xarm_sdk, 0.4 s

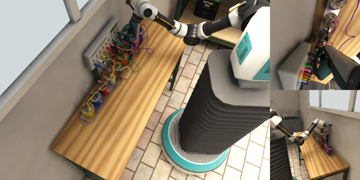R 605 -250 194, 71 65 -28, -19 -20 -96, 1, tips 17 35 106, 20 56 108, 7 46 62, -10 43 55, -22 42 51. Base. Camera 469 579 1064, 3 -51 -86, -100 -5 -1
arm.set_servo_cartesian([605.3, -249.8, 194.2, -106.1, -1.3, -47.0])
arm.set_gripper_position(6)
arm.move_thumb(17.1, 34.9, 106.1)
arm.move_index(20.4, 55.6, 108.1)
arm.move_middle(6.7, 45.5, 62.4)
arm.move_ring(-10.3, 43.2, 55.3)
arm.move_little(-22.1, 42.3, 50.7)
base.move(0.0, 0.0, 0.0)

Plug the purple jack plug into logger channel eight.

arm.set_servo_cartesian([607.4, -250.7, 195.5, -106.1, -1.3, -47.0])
arm.set_gripper_position(0)
arm.move_thumb(18.7, 49.0, 99.0)
arm.move_index(21.4, 42.6, 100.1)
arm.move_middle(6.7, 44.8, 62.0)
arm.move_ring(-10.6, 42.9, 55.7)
arm.move_little(-21.5, 41.9, 50.3)
base.move(0.0, 0.1, 0.0)
